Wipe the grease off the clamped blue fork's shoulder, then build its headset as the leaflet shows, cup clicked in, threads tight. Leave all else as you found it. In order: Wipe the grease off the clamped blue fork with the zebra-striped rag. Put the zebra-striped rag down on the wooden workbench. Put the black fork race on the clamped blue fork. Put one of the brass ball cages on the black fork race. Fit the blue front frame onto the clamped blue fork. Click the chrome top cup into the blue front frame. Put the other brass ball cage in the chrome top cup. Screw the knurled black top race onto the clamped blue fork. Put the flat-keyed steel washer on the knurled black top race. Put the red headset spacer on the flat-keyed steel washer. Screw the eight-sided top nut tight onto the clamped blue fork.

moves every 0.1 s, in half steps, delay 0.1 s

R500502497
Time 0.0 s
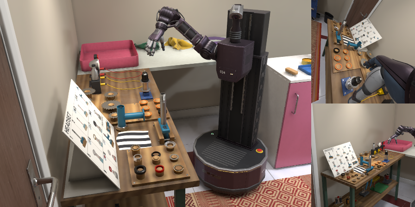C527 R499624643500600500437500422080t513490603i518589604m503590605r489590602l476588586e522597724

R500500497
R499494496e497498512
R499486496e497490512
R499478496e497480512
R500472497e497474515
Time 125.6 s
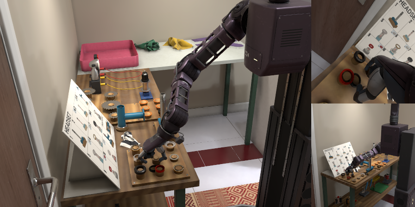C527 R492677479502600500401502485027t513512590i513567592m506537562r492534555l482533550e529615547

hold
hold
R503514498
R503526498e501502492
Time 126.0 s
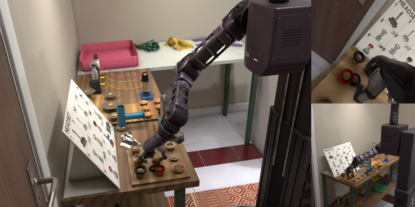C527 R492677479502600500401502485027t513512590i513567592m506537562r492534555l482533550e529615547

R503532498
R502528496
R502518496
hold
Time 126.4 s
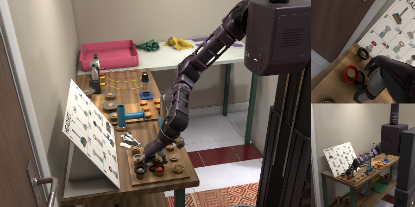C527 R493682479502600500401502486027t513512590i513567592m506537562r492534555l482533550e530616546

R502502499
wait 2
R502504499
R502508499
R502512499
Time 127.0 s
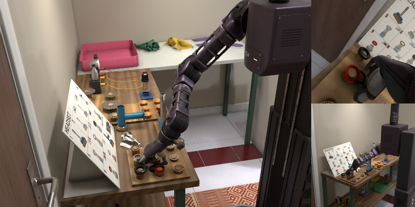C527 R493683479502600500401502485027t513512590i513567592m506537562r492534555l482533550e531617545

R502512499
R502512499
R502512499
R502510499
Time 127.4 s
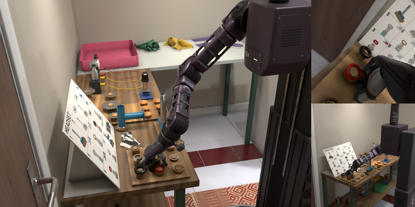C527 R493685479501600500401502485026t513512590i513566591m506537562r492534555l482533550e531617545

R502500499
Ri500500501
hold
hold
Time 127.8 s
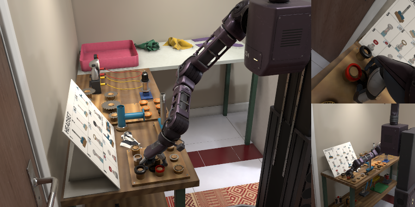C527 R493685479502600500401502485026t513512590i513566591m506537562r492534555l482533550e531617545

R502502499
hold
Rt501510500i500495500
hold
Rt501508500i501495500
Rt499494500i500499500
Rt500497499i501496499
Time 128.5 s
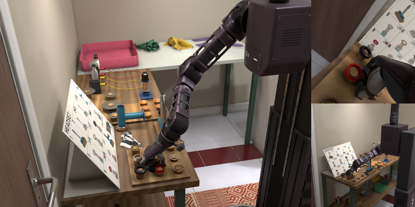C527 R493685479502600500401502485018t514519591i513563592m506537562r492534555l482533550e531617545

R502504499t500499499i501495499m500500497r500500497l500500498
Rt500503499i500495499
Rt500505499i500495499
R502504499i501494499m500500497r500500498l500500498
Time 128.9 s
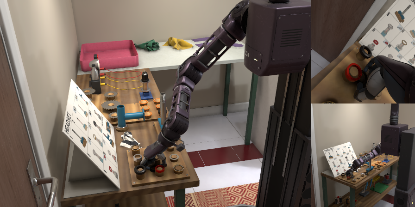C527 R493685479502600500401502485020t514516590i514560591m506537560r492534554l482533549e531617545

Rt500505499r500500498
Rm500500497r500500498l501500498
Rm500500497r500500498l501501498
hold
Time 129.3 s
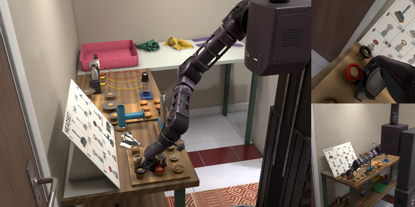C527 R493685479502600500401502485020t514516591i514561591m506537557r492534551l482533547e531617545

Rm500500498r500500498l500500498
hold
hold
Rm500501499r499501499l500501499
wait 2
R502500499
R502498499r500501499l500501499
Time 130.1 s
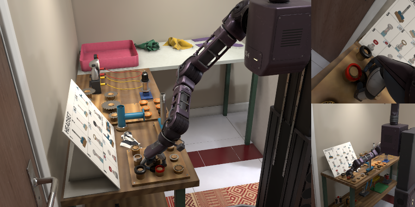C527 R493685479502600500401502486020t514516591i514561592m506538553r491535548l482534543e531618545

R499492498
R499488498
R497484500
R497482500
